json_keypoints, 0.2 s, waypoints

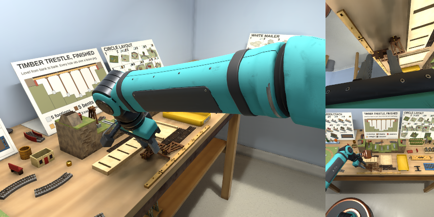R 480 237 74, 37 -33 -87, 67 74 0, 33. Base. Camera -134 241 445, 92 -6 -38, -7 -100 -1
{"arm": {"points": [435.9, 276.9, 178.0, 462.6, 217.2, 74.0, 498.4, 256.7, 74.2]}, "base": [0.0, 0.0, 0.000]}

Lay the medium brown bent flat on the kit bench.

{"arm": {"points": [427.5, 285.1, 147.9, 455.6, 226.7, 43.9, 488.7, 263.3, 44.0]}, "base": [0.1, -0.1, 0.000]}
